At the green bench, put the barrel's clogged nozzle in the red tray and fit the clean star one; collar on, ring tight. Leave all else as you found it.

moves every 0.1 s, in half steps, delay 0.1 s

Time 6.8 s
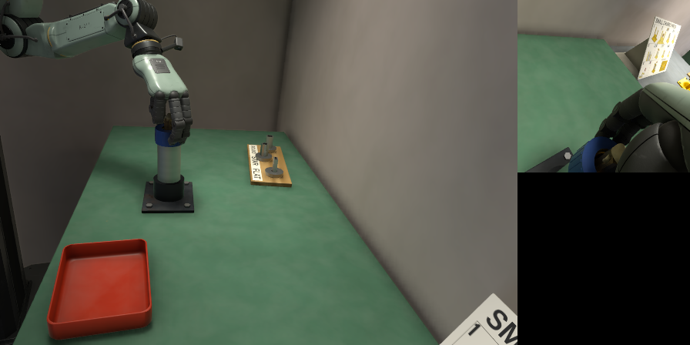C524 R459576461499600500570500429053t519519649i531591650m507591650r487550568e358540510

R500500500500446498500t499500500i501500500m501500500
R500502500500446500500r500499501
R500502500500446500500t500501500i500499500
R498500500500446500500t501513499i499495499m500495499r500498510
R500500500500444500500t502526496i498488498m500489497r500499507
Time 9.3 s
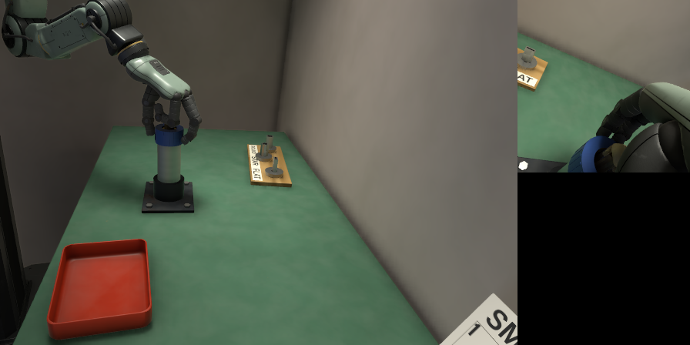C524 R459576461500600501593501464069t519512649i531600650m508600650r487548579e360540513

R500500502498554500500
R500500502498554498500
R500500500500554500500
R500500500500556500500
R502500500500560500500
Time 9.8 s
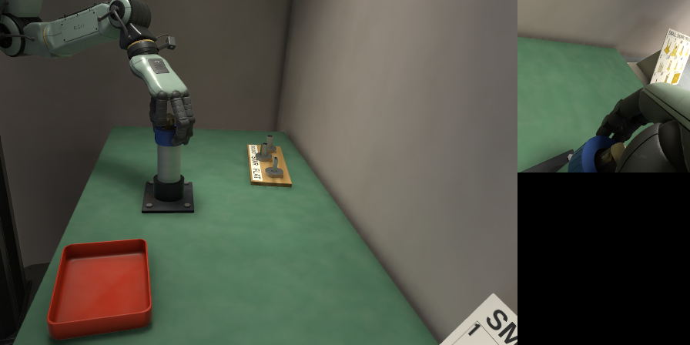C524 R459576461500600500562500422069t519512649i531600650m508600650r487548579e358540510

R502500500500560500500
R500500500500562502500
R500500502500570502500
R500500502500576502500
R502500500500568502500t500504500i500496500m500496500
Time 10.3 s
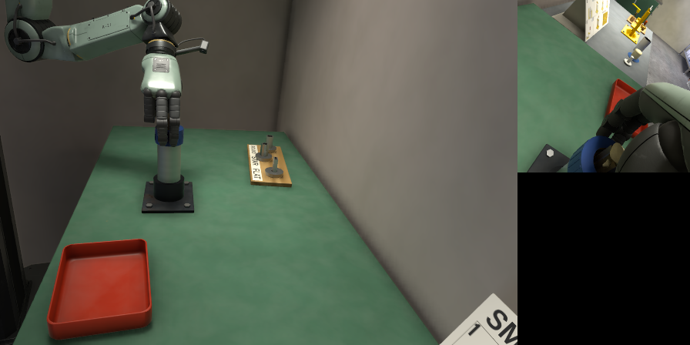C524 R459576461501600500502500400069t519512649i531600650m508600650r487548579e372541505

R502500500500550502500t500507500i500493500m500493500
R500500500500520502500t500510500i500490500m500495500
R500500500502486502500t500504500i500495500m500495500
R498500500502456500500t501499500i500499500m500499500
R498500500500434500500t501515498i499493499m500492498r500501498
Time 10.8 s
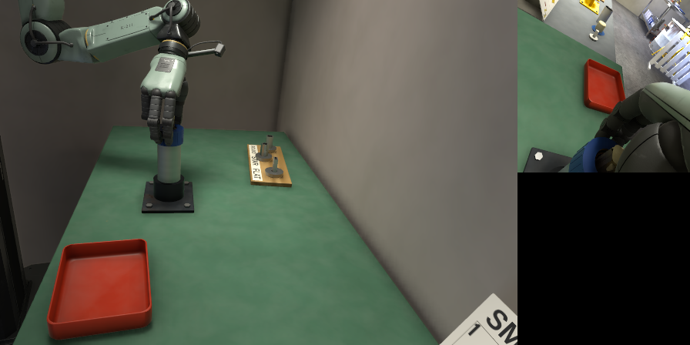C524 R460576461500600500495500400057t520517649i531593650m508593650r487548579e374541505

R498500500500424500500t502532493i499485497m499486496r500500496
R500500500500428500500t502542488i498480496m499481494
R500500500500434498500r500500497
R500498500500438498500t502541488i498478495m500479494r500500497
R500498498500440498500t502539490i499479496m500480495r500500497
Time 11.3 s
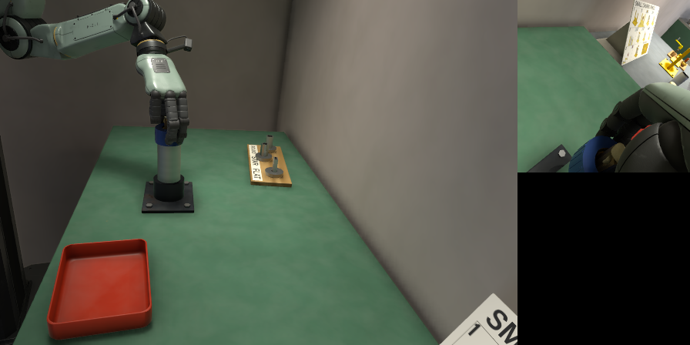C524 R459576461499600500557500418053t520520649i530592650m508592649r487549574e359540509

R500500498500442498500t501534491i499481496m500482495r500501497
R500500500500444498500t500530493i499484497m500485496r500501497
R500500500500444500500t499523495i498487498m500488497r500501497
R500500500502446500500t499518497i499490499m500490498r500501497
R500500500502446500500t499516497i499491499m500491498r500501497
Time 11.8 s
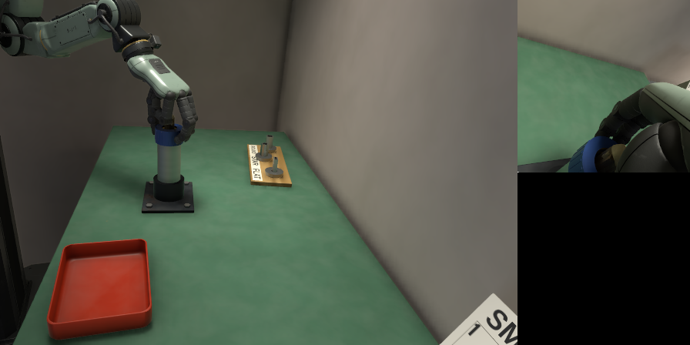C524 R459576461500600500592500460053t519519649i531592650m508592650r487550570e359540513

R500498500500444500500t500518497r500501498
R500500500500444500500t500523496i499488498m500489497r500502499
R500500498500440500500t501529495i498486498m500486497
R500500498500432500500t501531493i498485497m500485496
R500500500500430502500t501528495i498486498m500487497
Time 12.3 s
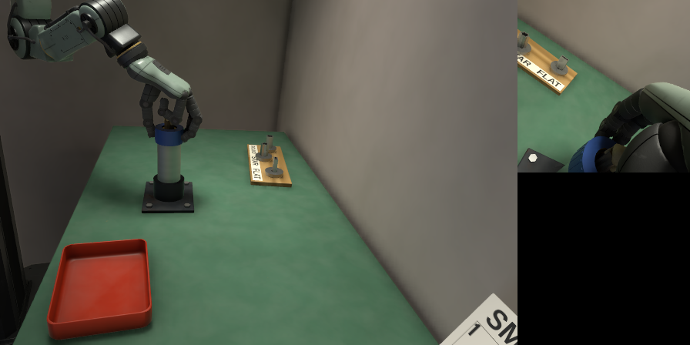C524 R459576461501600499599500517053t519519649i531591650m508592650r487552568e369541508

R500500498500422502500t500512498i500494499m500494498
R500500498502414502500t500499500i501500500m499500500
R500500498502420502500i500501500m500501500
R500498498500440502500t500499500
R500500500500472502500i500501500m500501500
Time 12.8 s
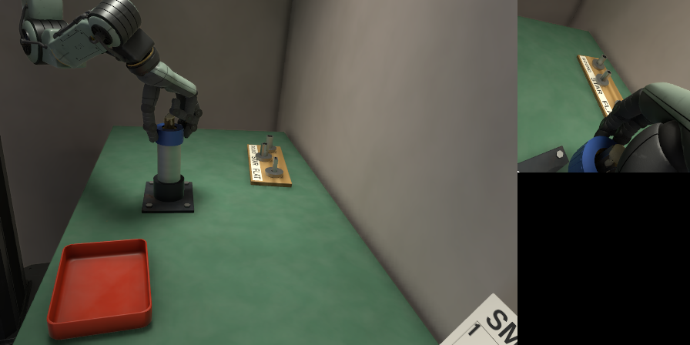C524 R460576461501600500564499577057t519517649i531594650m508594650r487552568e384539493

R500500502500506502500t500498500i500501500m500502500
R498500500500540502500t500494500i500505500m500506500r500499502
R498500500500570500500t500494500i499506500r500498506
R498500502500586500500t500497500r500499506
R498500502498582500500r500499507
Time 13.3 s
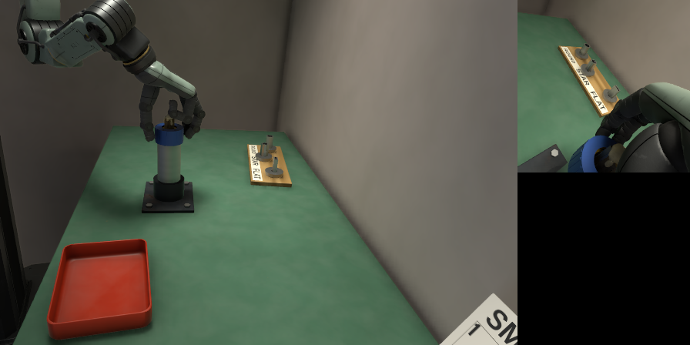C524 R459576461500600501586500550068t519512649i531599650m508599650r487550571e379540498

R500500500498576500500r500499506
R500500500500572498500r500498505
R500500500500564498500
R500500500498558498500
R500500500498556500500
